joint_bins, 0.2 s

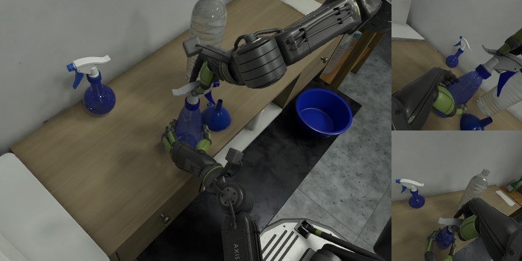R joints 103 -8 -96 73 65 -95 132, 545 113 226, 23 24 -94, 70 -71 0, 6, tips 13 34 124, 17 66 126, 6 45 63, -10 43 56, -22 42 51. L joints 13 36 -38 112 -21 -36 138, 539 120 81, 61 -75 -26, -78 -63 -1, 60, tips 15 -11 124, 22 -85 126, 5 -88 125, -12 -89 121, -27 -85 109. Torso joints 342. Camera 270 489 762, 31 -46 -83, -74 -67 9

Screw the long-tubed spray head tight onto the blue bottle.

133 130 134 128 130 127 117 38 128 120 128 128 134 128 128 127 130 128 127 130 128 127 129 128 128 128 128 128 128 128 120 128 128 128 128 128 128 128 128 128 128 128 128 128 128 128 128
